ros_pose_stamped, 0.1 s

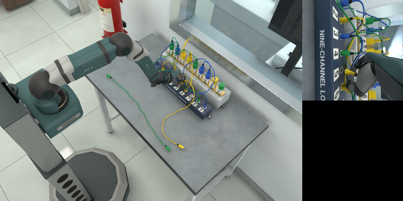R 723 -173 875, 36 -56 -75, 90 42 12, 3, tips 18 34 106, 18 58 108, 6 45 63. Base. Camera -70 -766 2125, 38 42 -82, 73 -68 -1
pose: {position: {x: 0.7226, y: -0.1726, z: 0.8751}, orientation: {x: 0.522, y: 0.775, z: -0.140, w: 0.327}}
gripper: {position: 0.0026}
thumb: {thumb_x: 0.0178, thumb_y: 0.0336, thumb_z: 0.1064}
index: {index_x: 0.0183, index_y: 0.0577, index_z: 0.1084}
middle: {middle_x: 0.0062, middle_y: 0.0448, middle_z: 0.0635}
base: {forward: 0.0000, left: 0.0000, turn_left: 0.000}

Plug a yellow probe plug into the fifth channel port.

pose: {position: {x: 0.7239, y: -0.1731, z: 0.8730}, orientation: {x: 0.522, y: 0.775, z: -0.140, w: 0.328}}
gripper: {position: 0.0001}
thumb: {thumb_x: 0.0178, thumb_y: 0.0375, thumb_z: 0.1045}
index: {index_x: 0.0195, index_y: 0.0536, index_z: 0.1063}
middle: {middle_x: 0.0063, middle_y: 0.0448, middle_z: 0.0638}
